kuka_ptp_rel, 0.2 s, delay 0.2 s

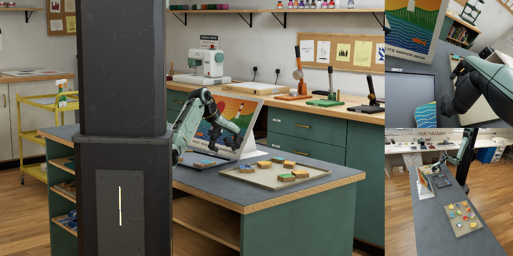R joints 21 15 108 -21 -92 44, 593 -254 71, 14 6 -99, 36 -93 -1, 34, tips 20 19 134, 21 92 135, 8 52 90, -13 48 80. Torso joints 655. Base. Camera -1591 -321 599, 98 9 -20, 9 -100 0

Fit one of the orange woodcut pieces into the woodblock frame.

PTP_REL {A1 -0.04, A2 2.47, A3 -4.17, A4 -4.88, A5 -2.60, A6 11.62}
GRIP(33.1)
